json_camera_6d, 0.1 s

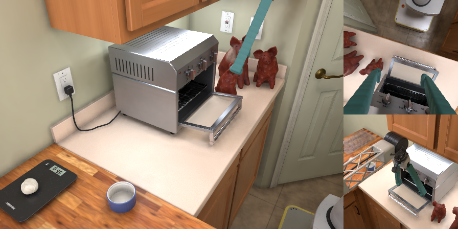R 275 -217 1114, -22 74 64, -37 54 -75, 150. Camera 1641, 0 -83 -56
{"arm": {"position": [0.275, -0.217, 1.114], "rotation": [0.901, 0.405, -0.158, -0.375, 0.540, -0.753], "gripper": 0.150}}

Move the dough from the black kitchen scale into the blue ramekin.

{"arm": {"position": [0.246, -0.181, 1.081], "rotation": [0.896, 0.435, -0.090, -0.335, 0.528, -0.780], "gripper": 0.144}}
